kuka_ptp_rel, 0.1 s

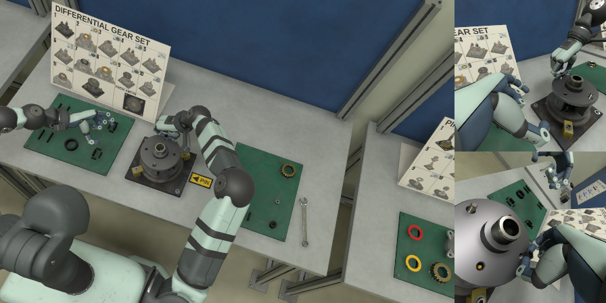R joints 125 10 36 81 -2 -41 -73, 537 6 990, 0 1 -100, 6 100 1, 4, tips 15 27 90, 15 49 91, 5 38 54, -8 36 48. L joints 132 75 52 123 28 -13 -25, 455 166 1044, -13 -73 -67, -98 18 0, 39, tips 12 -4 97, 13 -75 98, 6 -36 62, -8 -34 55. Torso joints 714. Base. Camera 33 -221 2039, 45 2 -89, 31 -94 13

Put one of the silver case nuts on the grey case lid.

R: PTP_REL {A1 -0.02, A2 0.03, A3 -0.02, A4 0.29, A5 0.14, A6 0.55, A7 0.26}
R: GRIP(0.0)
L: GRIP(39.2)
